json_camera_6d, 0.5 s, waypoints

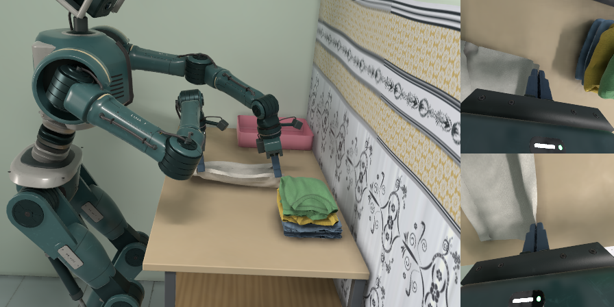R -87 40 1467, 11 91 40, 1 41 -91, 2. L 141 57 1466, 20 90 38, 1 38 -92, 2. Base. Camera 646, 6 -93 -37
{"right": {"position": [-0.087, 0.040, 1.467], "rotation": [0.993, -0.109, -0.036, 0.011, 0.406, -0.914], "gripper": 0.002}, "left": {"position": [0.141, 0.057, 1.466], "rotation": [0.979, -0.189, -0.072, 0.005, 0.382, -0.924], "gripper": 0.002}, "base": [0.000, 0.000, 0.000]}

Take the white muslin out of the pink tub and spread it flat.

{"right": {"position": [-0.082, -0.088, 1.451], "rotation": [0.976, -0.182, 0.122, 0.188, 0.403, -0.896], "gripper": 0.000}, "left": {"position": [0.142, -0.087, 1.491], "rotation": [0.970, -0.217, 0.111, 0.181, 0.337, -0.924], "gripper": 0.005}, "base": [0.000, 0.000, 0.000]}
